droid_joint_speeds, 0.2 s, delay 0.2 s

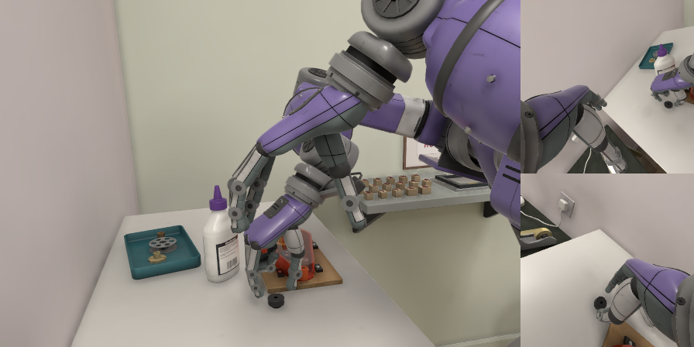R joints 140 10 -105 107 -114 68 -92, 487 108 935, -1 0 -100, 95 31 -1, 22, tips 15 21 124, 15 73 126, 6 44 74, -10 40 66. L joints -43 105 112 118 91 -89 32, 458 285 1108, 0 0 -100, -98 20 0, 96, tips 15 12 123, 21 -106 124, 4 -106 125, -13 -107 122. Torso joints 348. Base. Camera 491 721 1261, 1 -97 -23, -100 0 -5

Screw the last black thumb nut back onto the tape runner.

[-0.03, 0.00, -0.02, 0.00, -0.04, -0.01, 0.02, 0.77, 0.000, 0.000, 0.000, 0.000, 0.000, 0.000, 0.000, 0.000, 0.000, 0.000, 0.000, 0.000, 0.00, 0.00, 0.00, 0.00, 0.00, 0.00, 0.00, 0.00, 0.000, 0.000, 0.000, 0.000, 0.000, 0.000, 0.000, 0.000, 0.000, 0.000, 0.000, 0.000, 0.000, 0.000, 0.000, 0.00]
